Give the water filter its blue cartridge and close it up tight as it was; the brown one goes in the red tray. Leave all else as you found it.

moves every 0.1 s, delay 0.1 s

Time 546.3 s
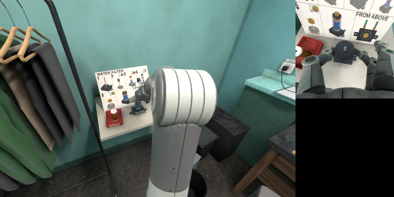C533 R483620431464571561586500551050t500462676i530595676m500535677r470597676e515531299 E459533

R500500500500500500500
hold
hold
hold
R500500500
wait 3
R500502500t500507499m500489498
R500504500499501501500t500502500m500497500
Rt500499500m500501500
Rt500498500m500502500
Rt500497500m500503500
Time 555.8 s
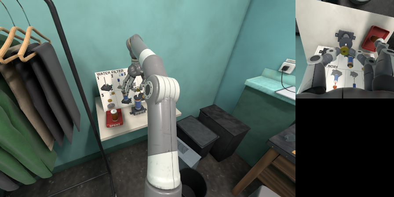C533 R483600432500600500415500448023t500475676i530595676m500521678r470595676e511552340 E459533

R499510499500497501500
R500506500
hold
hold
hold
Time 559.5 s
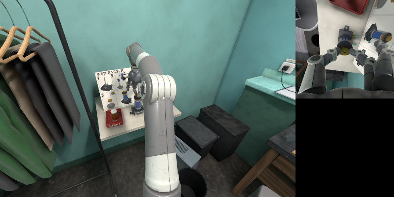C533 R482609432500600500457500590023t500476675i530595676m500522678r470595676e508549337 E459533

R501501499500549500500
R501500499500550500500
R501500499500550500500
R501501499500549500500
R501501499500549500500
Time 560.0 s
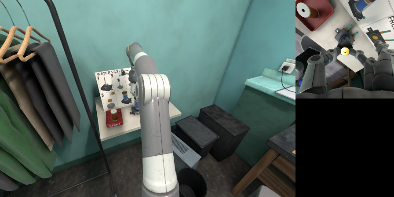C533 R482609432500600500548500588023t500476675i530595676m500523678r470595676e504548336 E459533

R501500499500550501500e497499500
R500500499500550501500
R500500499499550500500
R500500499499550500500
R500500499500549500500
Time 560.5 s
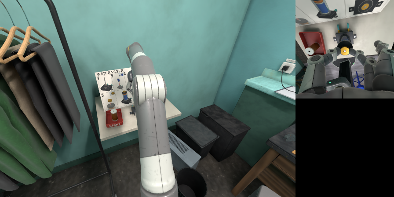C533 R482609432500600499599500512023t500476676i530595676m500522678r470595676e501548335 E459533

R500500499500549500500
R500500499500549500500
R500500499500549500500
R500500499500549500500e495499499
R500500499500551500500
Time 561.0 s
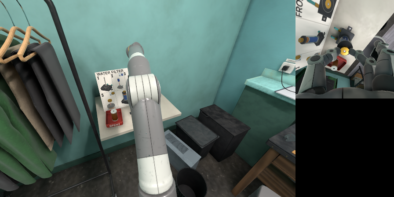C533 R482609432499600500568500427023t500475676i530595676m500521678r470595676e496548334 E459533

R500500499500550500500t500506498m500490497
R500500499500535500500t500503499m500496499
R500500499499517500500t500499500m500501500
R500500500499506500500t500498500m500502500
Rt500498500m500504500
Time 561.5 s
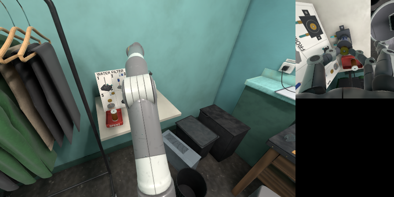C533 R482609432499600499510499401025t500474676i530595676m500522678r470595676e493549334 E459533

Rt500497500m500504500
Rt500497500m500504500
Ri500507497r500507497
R500500499500499500500i500516491m500502500r500516491
R500500499500483500500t500499500i500517490r500517491
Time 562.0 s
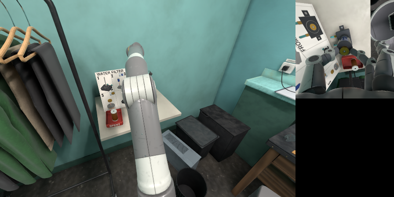C533 R482609432500600499510499401033t500470676i530599675m500527678r470599674e493549334 E459533

R500500500501461500500i500516489r500516490
R500500501501451500500i500514490m500501500r500514490
R500500500500449500500i500511492r500511491
R500500500500449500500i500507494
R500500500500451500500i500503497e511500502
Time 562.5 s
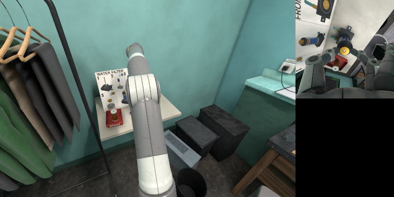C533 R482609432500600500578500437035t500470676i530622659m500528678r470622659e496548334 E459533

R500499500500452500500i500502498r500502498
R500500500500452500500
R500500500500451500500
R500500500500451500500
R500500500500452500500
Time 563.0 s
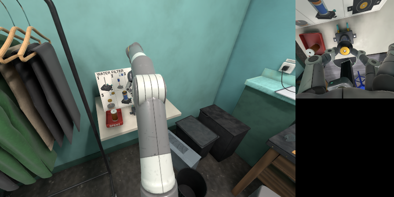C533 R482609432500600500596500527036t500470676i530625657m500529678r470624657e501548335 E459533

R500500500500452500500
R500500499500452500500
R500500500500451500500
R500500500500451500500
R500500500500452500500e510501503
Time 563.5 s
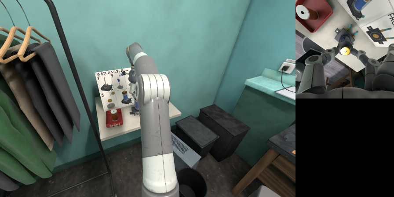C533 R482609432500600500535500594036t500470676i530625657m500529678r470624657e504548336 E459533

R500500500500452500500
R501500500500451500500
R500500499500451500500
R500499500500452500500
R500500500500452500500
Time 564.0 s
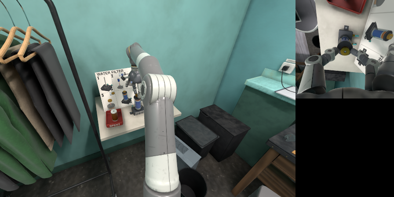C533 R482609431500600500444500583036t500470676i530625657m500529678r470624657e508549336 E459533

R500500500500452500500
R500500500500451500500
R500500500500451499500
R500500500500452499500
R500500500500452500500t500501500e508503504
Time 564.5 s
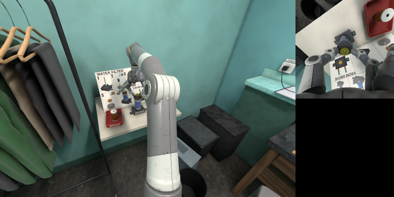C533 R482609431500600500400500503036t500470676i530625657m500529678r470624657e511549337 E459533

R500500500499452500500t500505500m500496500
R500500500500452500500
R499500500500461500500t500505500m500496500
R500500500500481500500t500501500m500496500
R500501501500495500500t500502499m500499500
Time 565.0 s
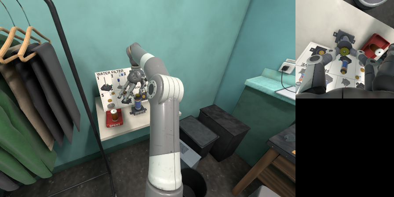C533 R482609432500600500429500429028t500473676i530625657m500525678r470624657e514551339 E459533

Rt500505498i500496503m500495498r500497503
R500501500t500507498i500493506m500491497r500494505
R500501501t500508498i500493506m500490497r500493506
R500500501500510500500i500492506r500492506
R500500500500529500500t500507498i500492506m500490497r500492506
